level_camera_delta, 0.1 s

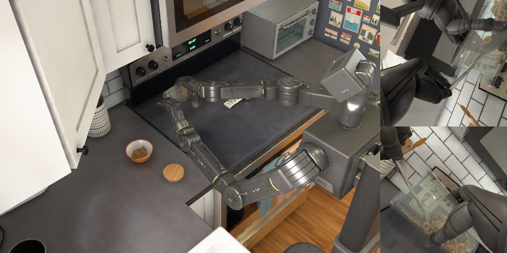R -82 1105 1413, -37 82 43, -59 -57 57, 76, tips 13 -6 104, 17 84 105, 3 82 107, -11 83 103, -23 89 85. L -152 1079 1311, -77 2 64, -29 89 -37, 0, tips 13 -33 104, 18 -43 106, 3 -43 105, -11 -41 102, -23 -40 92. Camera 1293, -3 68 73, 100 4 0

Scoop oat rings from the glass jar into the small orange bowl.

R500499500500500500485t502550496i500474502m501476496r500498500 L514506516502500499500t503475488i497520490m500502499r502506497l500500500
